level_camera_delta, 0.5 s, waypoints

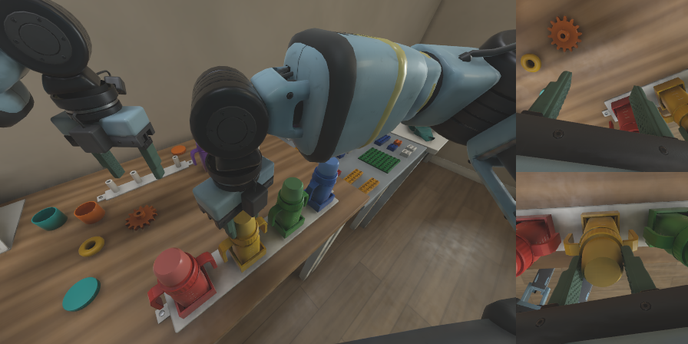R -29 282 170, 1 100 2, 68 -2 73, 46. L -236 229 247, 0 100 1, 100 0 -3, 72. Base. Head -7 43. Camera 1285, 0 68 73, 100 0 0

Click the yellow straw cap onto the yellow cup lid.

R500499500500500500516 L500500500 B500500500 E500500
